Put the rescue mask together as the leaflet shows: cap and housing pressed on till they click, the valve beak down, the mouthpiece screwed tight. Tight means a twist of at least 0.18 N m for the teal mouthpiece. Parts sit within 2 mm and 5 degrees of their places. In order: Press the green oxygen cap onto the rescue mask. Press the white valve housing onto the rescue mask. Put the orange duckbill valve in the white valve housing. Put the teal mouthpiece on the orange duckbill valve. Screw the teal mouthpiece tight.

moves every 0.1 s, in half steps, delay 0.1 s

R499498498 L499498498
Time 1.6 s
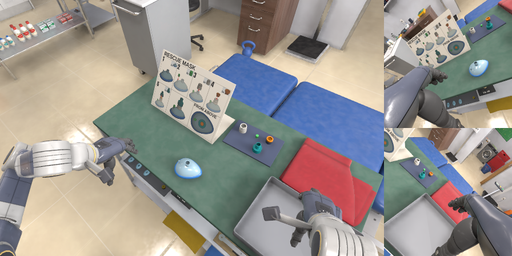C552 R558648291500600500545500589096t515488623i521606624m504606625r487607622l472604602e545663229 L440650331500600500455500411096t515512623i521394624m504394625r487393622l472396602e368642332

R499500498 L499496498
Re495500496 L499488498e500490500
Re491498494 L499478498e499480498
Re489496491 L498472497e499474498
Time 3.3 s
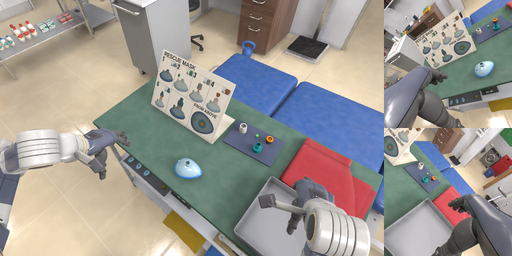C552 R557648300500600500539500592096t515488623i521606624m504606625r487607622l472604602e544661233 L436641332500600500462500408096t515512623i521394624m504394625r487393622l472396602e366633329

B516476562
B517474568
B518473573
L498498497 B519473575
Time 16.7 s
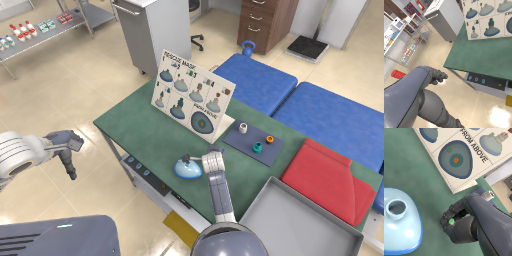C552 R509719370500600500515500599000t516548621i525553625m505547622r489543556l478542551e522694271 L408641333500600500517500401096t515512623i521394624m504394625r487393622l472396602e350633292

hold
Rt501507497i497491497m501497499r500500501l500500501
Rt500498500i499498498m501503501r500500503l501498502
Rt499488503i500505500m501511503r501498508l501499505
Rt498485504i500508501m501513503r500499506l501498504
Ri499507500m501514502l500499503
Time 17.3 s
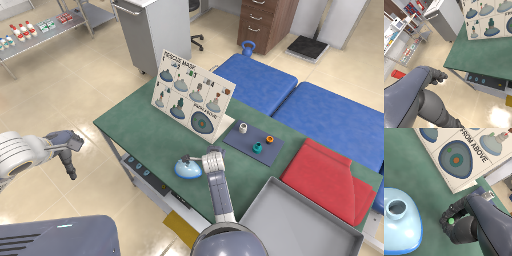C552 R509719370500600500515500599000t517546621i526555625m505550623r490542559l479541553e522694271 L408641333500600500517500401096t515512623i521394624m504394625r487393622l472396602e350633292

Rm501509501r500500502l500500502
Ri497501499r500500502l500500502
Rm502501500r500500502
Ri497501500m502498499r500500502l500500502
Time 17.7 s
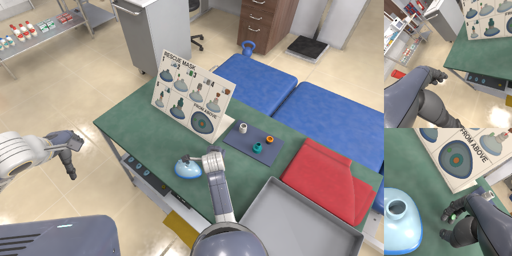C552 R509719370500600500515500599016t515533625i525562625m505567626r490541564l478540557e522694271 L408641333500600500517500401096t515512623i521394624m504394625r487393622l472396602e350633292

Rm502495499
Ri498502500m502493498r500499501l500500501
Ri498503501m502491498
Rm502489497l501499501
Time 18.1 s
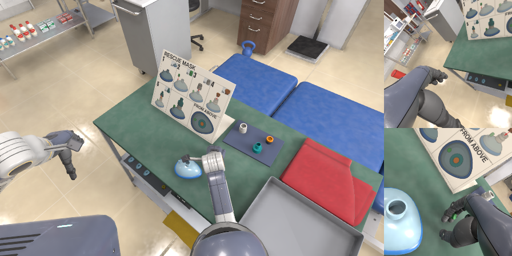C552 R509719370500600500515500599017t515533625i523559624m506570627r490541566l478540559e522694271 L408641333500600500517500401096t515512623i521394624m504394625r487393622l472396602e350633292

Ri499505502m501487497
Ri499506502m501486496
Ri499508502m501485495
Ri500509502m501485494
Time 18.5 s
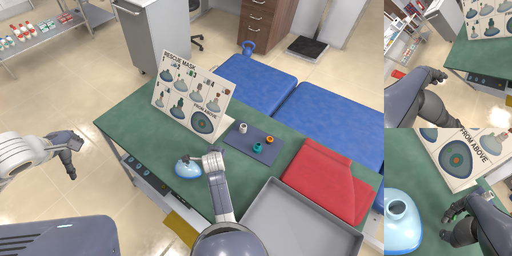C552 R509719370500600500515500599015t515533625i523557624m506568628r490540566l479539560e522694271 L408641333500600500517500401096t515512623i521394624m504394625r487393622l472396602e350633292

Ri500510502m501484493
Ri498496499m500506500
Ri498496500m501506501
Ri498496500m501507501
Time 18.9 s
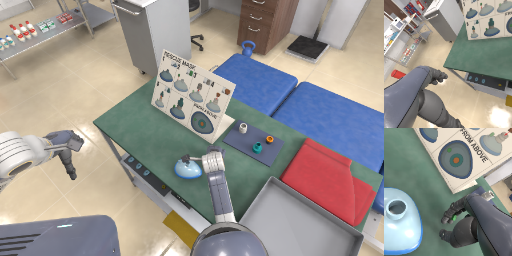C552 R509719370500600500515500599014t515532625i523556624m506567627r490540566l479539560e522694271 L408641333500600500517500401096t515512623i521394624m504394625r487393622l472396602e350633292

Ri498496500m501507501
Ri499496499m501507500
Ri499498500m501506500
Ri501503501m500506499
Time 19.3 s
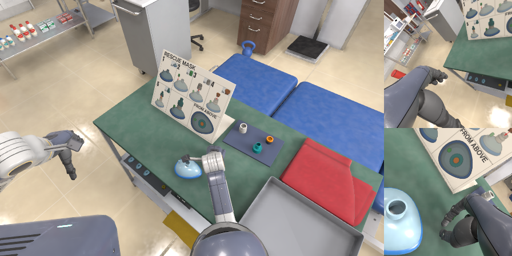C552 R509719370500600500515500599016t515533625i520550623m507577628r490540566l479539560e522694271 L408641333500600500517500401096t515512623i521394624m504394625r487393622l472396602e350633292

Ri501505502m499505499
Rm497504499
Rm497502498
hold
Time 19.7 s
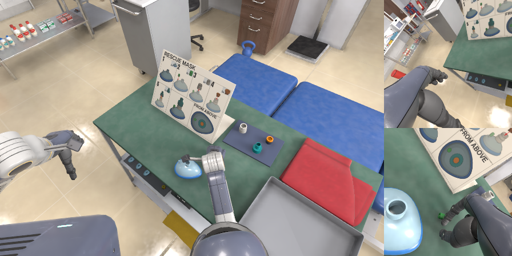C552 R509719370500600500515500599021t515533625i521553625m506584627r490540566l479539560e522694271 L408641333500600500517500401096t515512623i521394624m504394625r487393622l472396602e350633292

hold
hold
R500482497
R500464497
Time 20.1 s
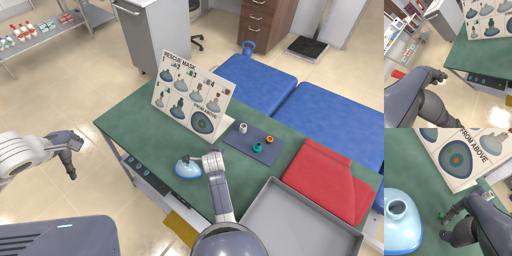C552 R509719369500600500515500599022t515532625i521554625m504584626r490540566l479539560e522694271 L408641333500600500517500401096t515512623i521394624m504394625r487393622l472396602e350633292

R500454500
R499454498
R499460498
R500470497
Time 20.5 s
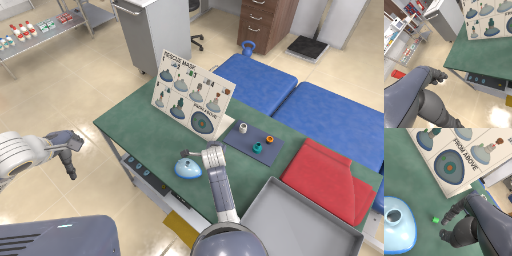C552 R509709370500600501515500599022t515532625i521554625m504584625r490540566l479539560e525693275 L408641333500600500517500401096t515512623i521394624m504394625r487393622l472396602e350633292

R502484499
hold
hold
Rt500499500i500503501m500499500
Rt500489502i500516504m500488496
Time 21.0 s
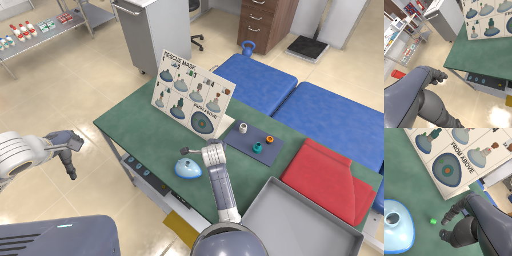C552 R509707370500600500515500599022t515532625i521554625m504584626r490540566l479539560e526692277 L408641333500600500517500401096t515512623i521394624m504394625r487393622l472396602e350633292

Rt500474502i498534503m500470480
Rt501463500i497544499m501463462
Rt500465496i495536495m502473458
Ri496520495
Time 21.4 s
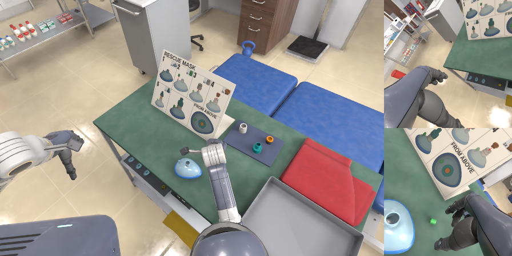C552 R509707370500600500515500599053t515503627i519593628m505549598r490540566l479539560e526692277 L408641333500600500517500401096t515512623i521394624m504394625r487393622l472396602e350633292

Rt500490497m501497488
Rm500499494
Rm500500496
hold
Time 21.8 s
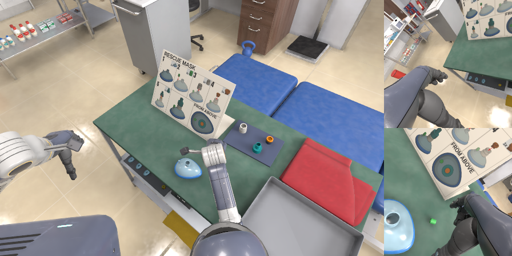C552 R509707370500600500515500599071t515488623i516605624m506543576r490540566l479539560e526692277 L408641333500600500517500401096t515512623i521394624m504394625r487393622l472396602e350633292

R500500500501500504500t500511502i499489502
R501504504502496520500t500517502i499483502
R503510508503490539500t500516501i500484501
R507514510505486558500t500511500i500489500e509502481
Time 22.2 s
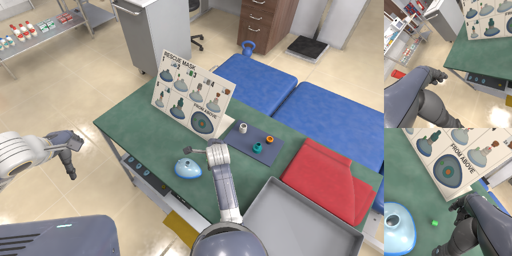C552 R509708371489599501513500599053t515500625i515592626m506544575r490540566l479539560e526692276 L408641333500600500517500401096t515512623i521394624m504394625r487393622l472396602e350633292

R508514511505484570500t500510500i500490500
R508512514504484568500t500514500i500489500
R505512514503486559500t500512500i500489500
R503510510500492544500t500510500i500488500
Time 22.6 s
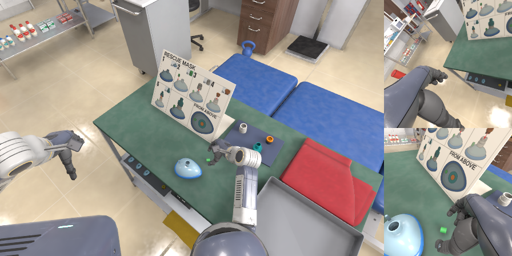C552 R508710374444583500500501600032t515514625i515579626m506544575r490540566l479539560e528692274 L408641333500600500517500401096t515512623i521394624m504394625r487393622l472396602e350633292

R502508506499496530500t500508500i500494500
R498504501500498514500t500502500i500495500
Rt500503500
Rt500502499i500494499m500500499
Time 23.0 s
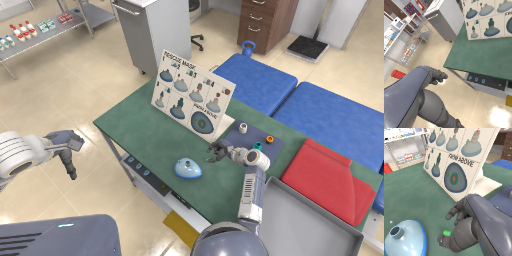C552 R508711375430571498497500600020t515522625i515571626m506543574r490540566l479539560e529692276 L408641333500600500517500401096t515512623i521394624m504394625r487393622l472396602e350633292

Rt500501500i500499500m500500499
R500502497t500501500m500501500
R500512497t500501500m500500501
R500524497t500501500
